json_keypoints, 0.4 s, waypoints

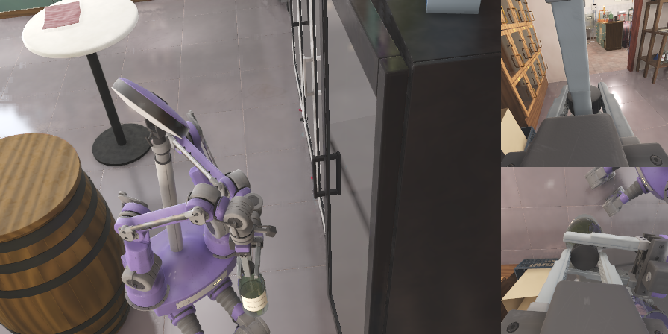R 326 31 1058, -1 0 -100, -75 66 0, 39. L 339 18 1045, 75 -65 -14, -66 -75 0, 39. Camera 1251 -474 2464, -62 38 -69, 60 79 -11
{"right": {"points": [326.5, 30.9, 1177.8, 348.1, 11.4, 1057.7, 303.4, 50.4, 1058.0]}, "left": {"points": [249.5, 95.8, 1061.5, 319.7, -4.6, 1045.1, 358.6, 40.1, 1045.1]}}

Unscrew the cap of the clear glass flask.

{"right": {"points": [324.7, 30.7, 1177.6, 332.9, 24.0, 1057.6, 317.4, 37.4, 1057.5]}, "left": {"points": [248.5, 95.7, 1061.4, 313.4, -10.8, 1045.1, 362.9, 46.0, 1045.1]}}
